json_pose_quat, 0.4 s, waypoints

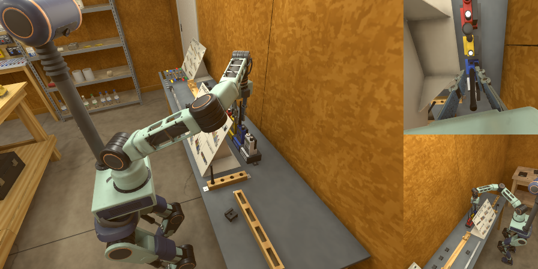R 566 136 1018, 0 0 -100, 98 17 0, 26. Base. Camera 183 -639 1590, 19 77 -61, 95 -30 -9
{"arm": {"position": [0.566, 0.136, 1.018], "rotation": [0.000, 0.642, 0.766, -0.002], "gripper": 0.026}, "base": [0.000, 0.000, 0.000]}

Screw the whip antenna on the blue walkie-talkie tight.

{"arm": {"position": [0.568, 0.135, 1.017], "rotation": [0.000, 0.226, 0.974, 0.000]}}
